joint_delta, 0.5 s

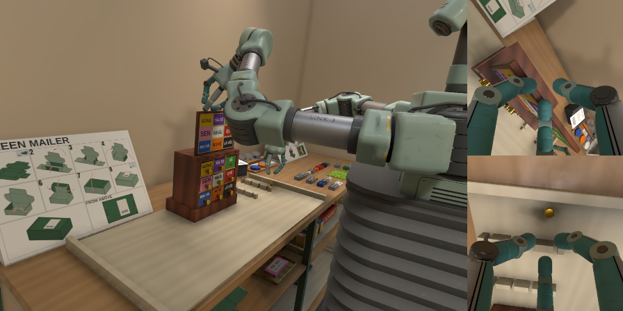R joints 99 52 -119 77 120 -78 -102, 563 -423 92, 8 -2 -100, -83 55 -7, 25, tips 0 -21 147, 18 10 146, -18 10 146. L joints 86 4 -48 84 91 -136 -83, 651 -2 386, 65 -9 -76, 75 -11 65, 22, tips 0 19 147, 17 -10 146, -16 -10 146. Torso joints 372. Base. Camera 161 772 456, 43 -87 -24, -88 -47 9

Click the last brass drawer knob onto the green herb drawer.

R469475495412564476486501t500500500i500500500m500500500 L492500499498496504495517t500500500i507488504m493488504 B500500500
